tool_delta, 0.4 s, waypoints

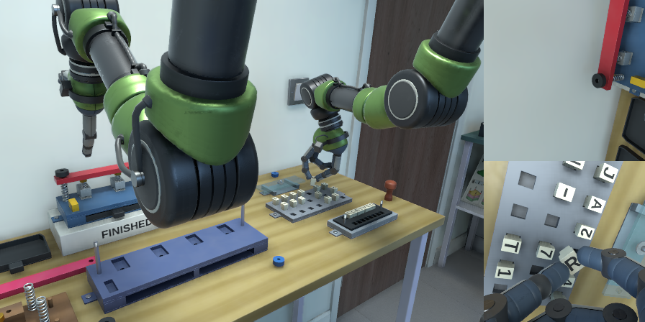R 216 392 983, -19 97 16, -84 -25 49, 0, tips 0 -5 144, 12 19 147, -12 -21 98. L -312 168 724, -48 55 68, 32 83 -45, 126, tips 0 75 145, 12 -74 147, -12 -74 147. Base. Camera 471, 1 34 94, 100 -2 0

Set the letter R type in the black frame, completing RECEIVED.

R538465489486475592500t500504498i500491497m500500500 L500500500 B500500500
